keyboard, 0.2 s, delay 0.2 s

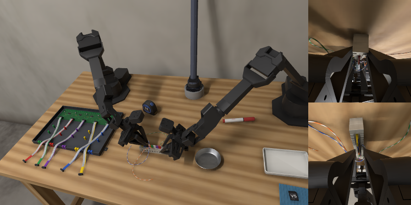R -158 744 638, 60 78 -17, 28 0 96, 14. L -91 773 617, -74 64 20, -26 0 -96, 19. Camera 795, -10 64 76, 99 16 0

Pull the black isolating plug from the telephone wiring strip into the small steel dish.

R> d1 s1 L> x10
